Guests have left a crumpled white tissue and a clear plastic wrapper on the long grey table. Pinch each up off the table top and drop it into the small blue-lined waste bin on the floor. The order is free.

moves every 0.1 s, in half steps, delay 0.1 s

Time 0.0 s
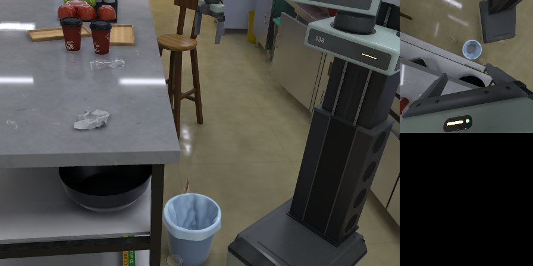C531 R519651689495600500570503428110e545584678

hold
R497500495499496497500
R493500489498492493500
R482500477501484492500
R472500465505474491500
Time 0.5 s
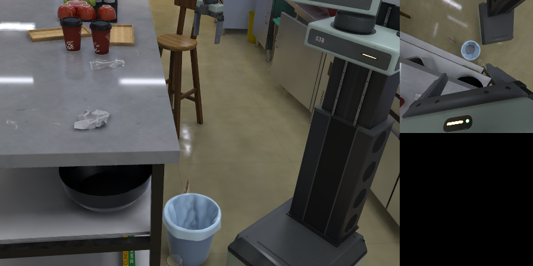C531 R518651687499600499573501432110e543584678

R466500457509466492500
R462498456511464493500
R462498457511466493500
R462498457510466495500
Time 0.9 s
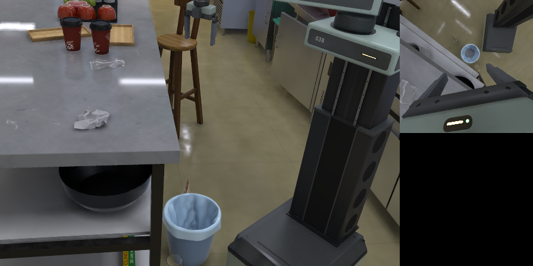C531 R509651677504600508589500455110e530584664

R463496458512466496500
R463496458512466496500
R460496457511464498500
R460494457511464498500
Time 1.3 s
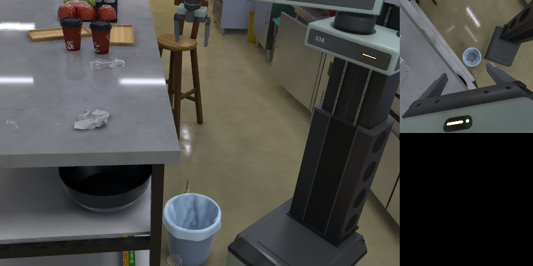C531 R501650667504598518598500480110e523584651

R462494457513466500500
R460492457513466500500
R460492457513466500500
R458492456512466502500
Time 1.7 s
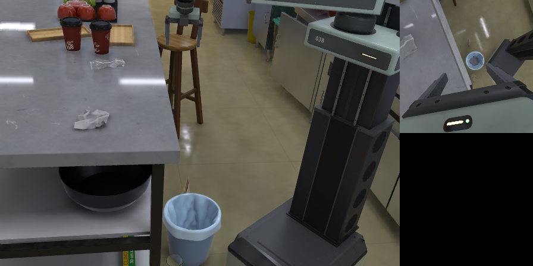C531 R493648659500596527600500503110e519584641

R458492456511464504500
R460490457512464502500
R458490456511466504500
R458490456511466506500
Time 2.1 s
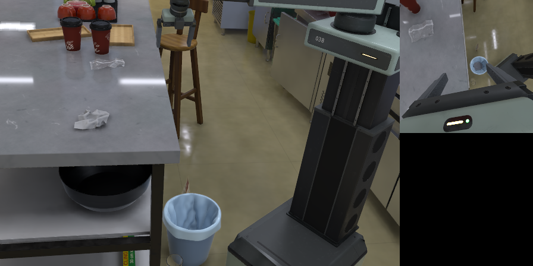C531 R483646648488593535595500532110e516584625

R458488456511466506500
R458486454511466506500
R457486454510464508500
R457486454510464508500
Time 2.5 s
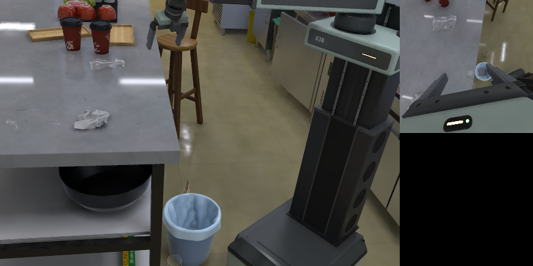C531 R475644639477590538585500553110e515584618

R457486454509466510500
R457486454509466510500
R457484454509466510500
R457484454509464511500
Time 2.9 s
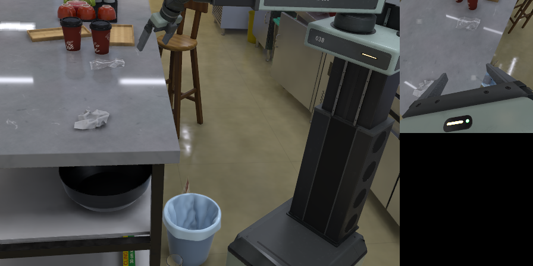C531 R465641629461585536568500574110e516584610

R457484452506464513500
R458482450506466513500
R458480450506466513500
R456480449504464512500
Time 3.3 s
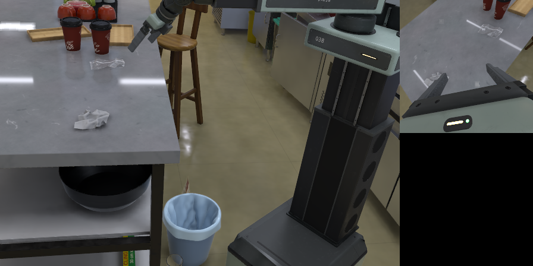C531 R455636617444578527543500590110e517584604

R456480449504464512500
R458478450502466511500
R458478450502466513500
R460478451501464515500
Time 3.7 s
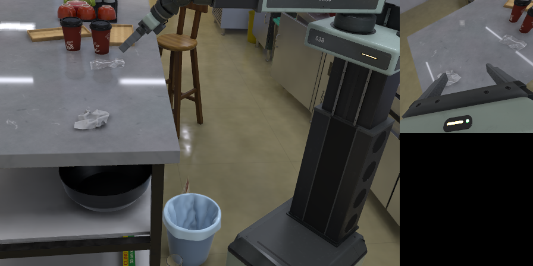C531 R446633607434573515521500598110e516584602

R460478449501464515500
R460476449500466513500
R459476446498466512500
R459474446497464514500
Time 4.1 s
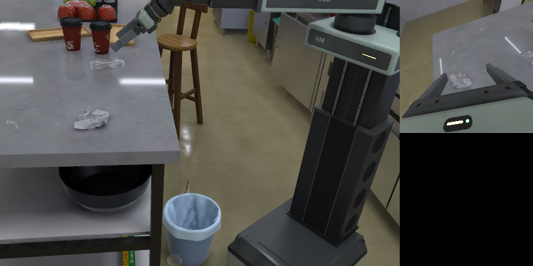C531 R437628595425566496495500600110e513584603

R461474447497464514500
R463474447496464513500
R463474447496464513500
R463474447496464513500
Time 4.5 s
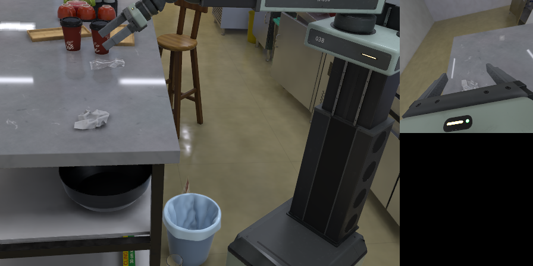C531 R428622582423557471465500594110e504584605

R469478456494472511500
R480484470496480507500
R491490484
R497494495499496502500
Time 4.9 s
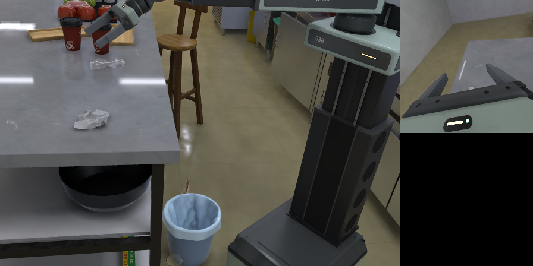C531 R423619575426553459451500587110e498584606

hold
hold
hold
R500502500
R500512500e499512502
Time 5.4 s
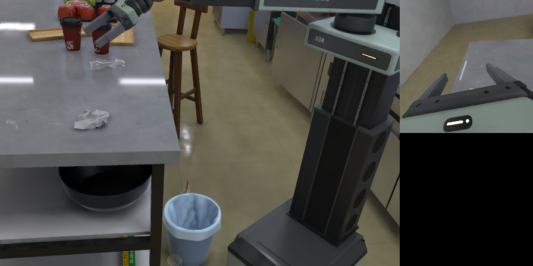C531 R423619575426552458450500587110e497584607

R500526500e499526502
R500538500e499538502
R500548500e497542501
R500556500e494544498
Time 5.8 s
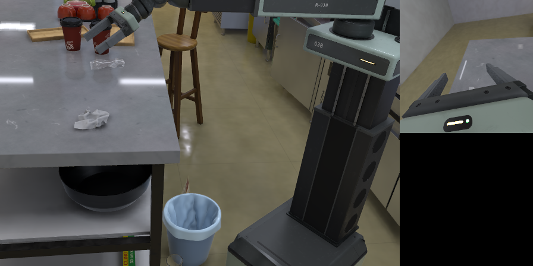C531 R423625575426552458450500587110e497589607

R500554500e496544499
R500550500e497544501
R500548500e497542501
R500548500e499544502
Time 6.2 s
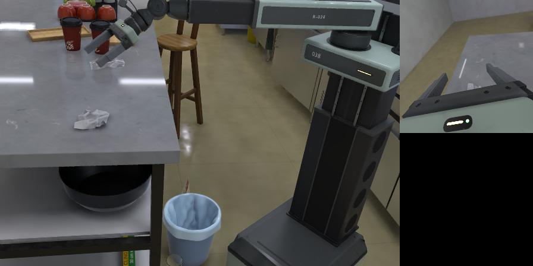C531 R423637575427554458450500587110e497601606

R500550500e500544500
R500550500e498544499
R500550500e499544502
R500548500e499544502
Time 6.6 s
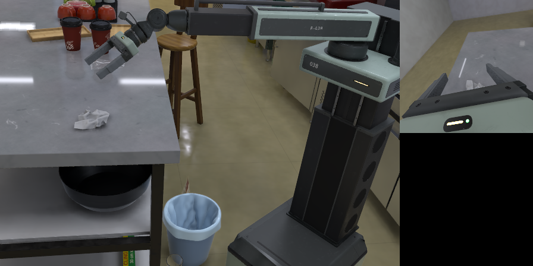C531 R423647575427554458450500587110e497611606

R500546500e499544502
R502548501e499544502
R502544501e501544503
R500534500e503542503
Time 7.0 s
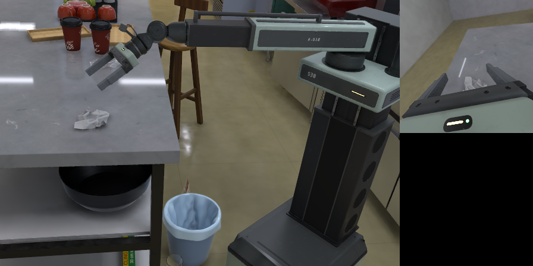C531 R423656575427553458450500587110e497619607

R500520500e501526503
hold
hold
hold
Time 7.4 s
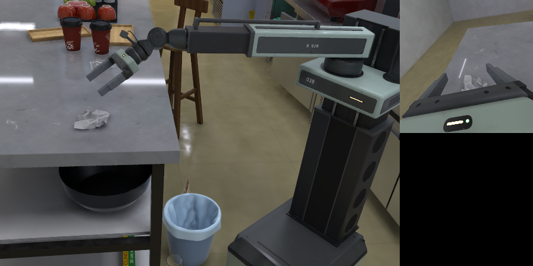C531 R423660575426552458450500587110e498625607

hold
R500502500
R500510500e499512502
R500526500e499528502
R500542500e497540501
R500554500e496544499
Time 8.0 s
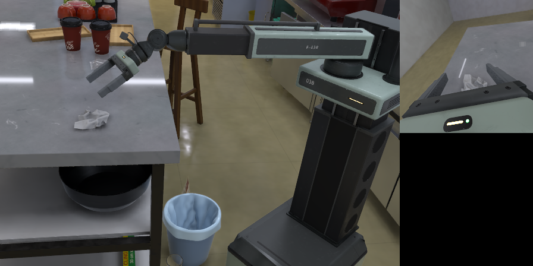C531 R423663575426552458450500587110e497630607

R500556500e494544498
R500552500e496544499
R500548500e498544499
R500548500e498544499
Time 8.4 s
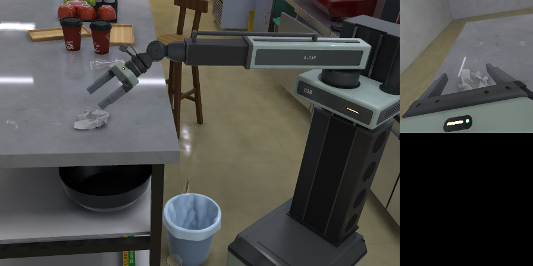C531 R423674575427554458450500587110e497640607

R500544500e499544502
R500532500e503538503
Re503520503
hold
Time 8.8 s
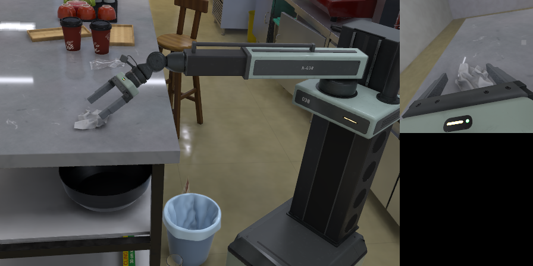C531 R423682575426552458450500587110e497647607

hold
hold
hold
R492510506501500496500
R484520511503500491500
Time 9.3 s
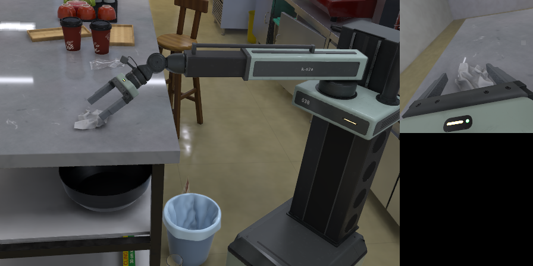C531 R423682575426553458450500587110e496647607

R482534511508500484500
R487542508511500480460
R492534504510500484460
R497522501508500490460
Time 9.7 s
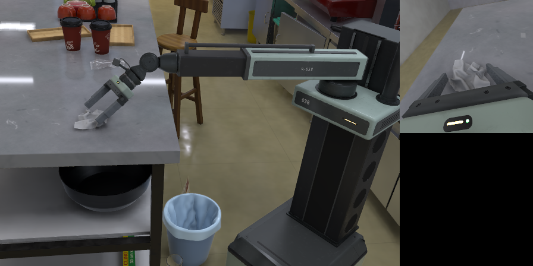C531 R419690577433563461450501587110e488647606

R500512500504500495500
hold
R500500500500500500490
R500500500500500500490
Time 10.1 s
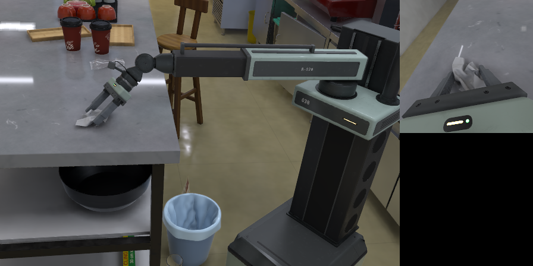C531 R419692577435567463450500587070e487647605

R500500500500500500490
R500500500500500500490
hold
R500500500500500500490
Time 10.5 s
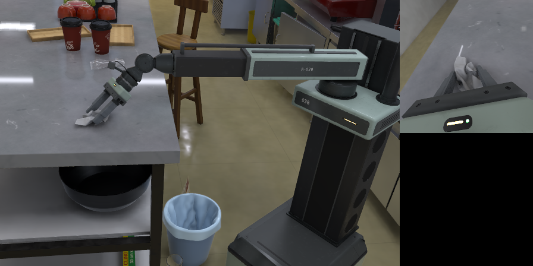C531 R419692577435567463450500587060e487647605

R500500500500500500490
R500498500500500500490
R500498500500500500490
R500500500500500500490
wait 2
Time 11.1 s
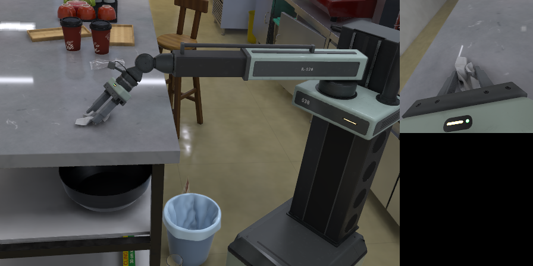C531 R419692577435567463450500587041e487647605

R500500500500500500490
R500500500500500500490
R500500500500500500490
R502498501500500500490
R500498500500500500490
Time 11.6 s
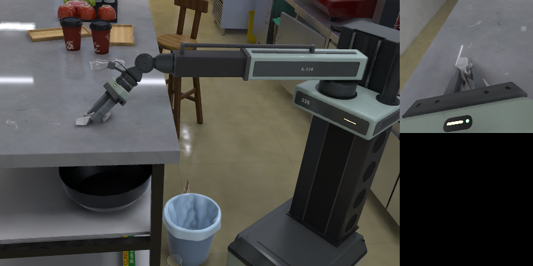C531 R419692577435567463450500587030e487647605

hold
R500500500500500500500
R502500501500500500490
R500500500500500500490
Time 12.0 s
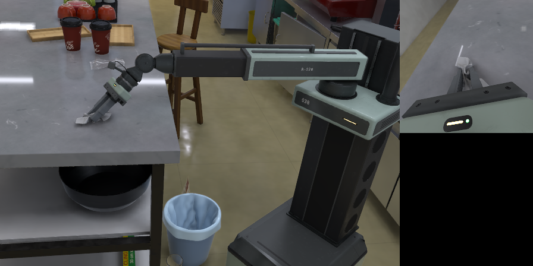C531 R419692577435567463450500587011e487647605

R500500500500500500495
R500500500500500500495
R500500500500500500495
hold
hold
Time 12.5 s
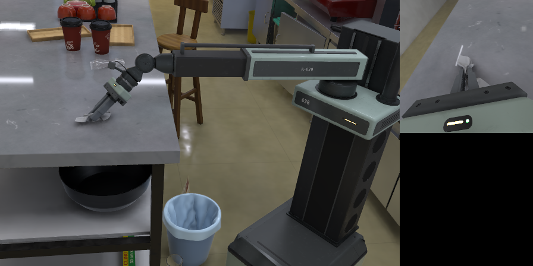C531 R419692577435567463450500587003e487647605

hold
hold
hold
R500492500497500503500
R501482503495500509500
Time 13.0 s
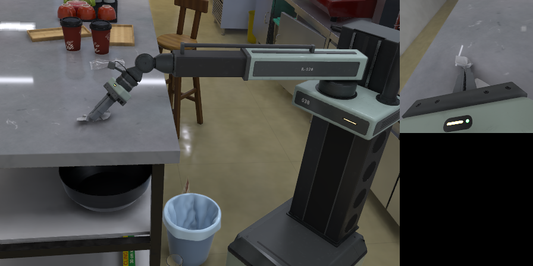C531 R419691577435566462450500587003e488647606

R508468507492498516500
R516456514489498521500
R536448531486494523500
R556450546487490521500
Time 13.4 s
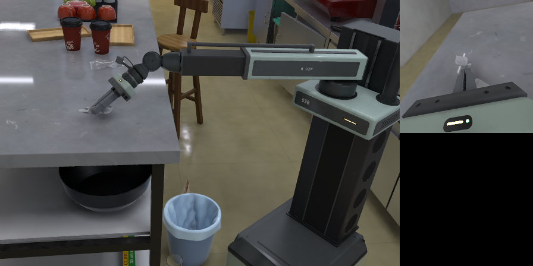C531 R423683581428553456448500586003e497647613

R568464561490488516500
R575484565496488507500
R578494569497486501500
R578498569500486500500
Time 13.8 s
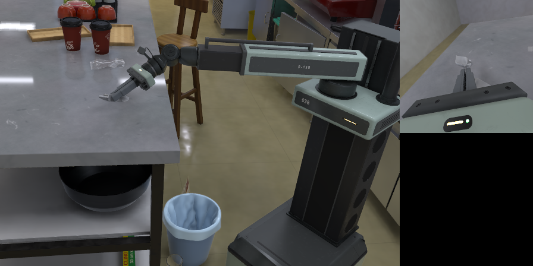C531 R437678593428546448442500581003e509647626

R578502569500486500500
R578502569500484500500
R578502569500484500500
R580502569501486498500
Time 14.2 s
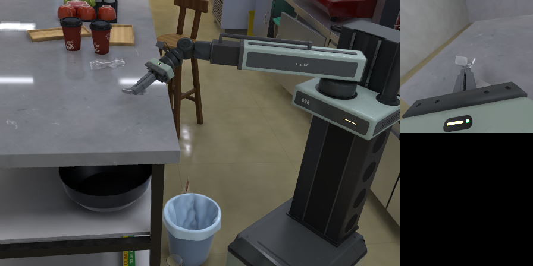C531 R456678610434546440432500574003e525647647

R582504570501486498500
R579504571501486498500
R578504570501486498500
R578502569501484498500
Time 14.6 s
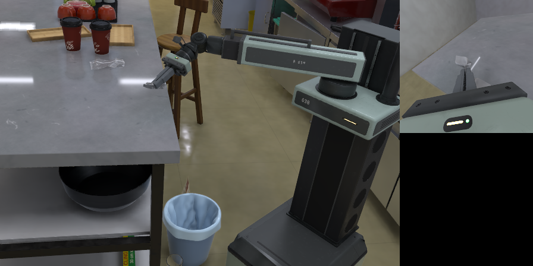C531 R474678626441546434425500567003e538647663

R580502569501484498500
R579504571501484498500
R579504571501486498500
R579508571501486496500
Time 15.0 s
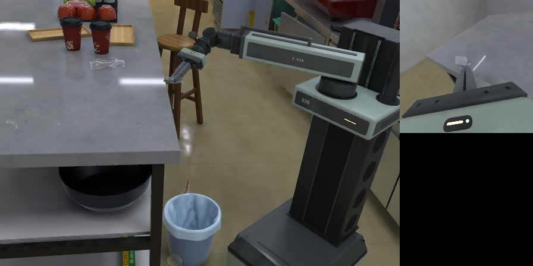C531 R491678641448546428419499558003e549647679

R578524569509486492500
R571544564518486489500
R564560560525488483500
R559568556530490480500
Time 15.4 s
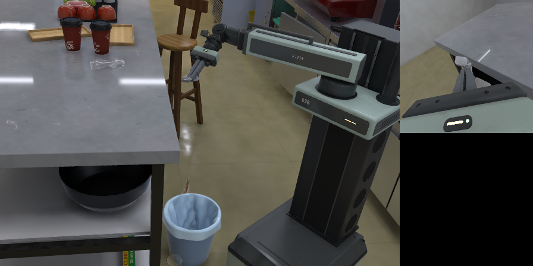C531 R507685655458557429414499550003e556647689

R557564555529490482500
R554552552524490485500
R543534542516492489500
R528518529509494492500
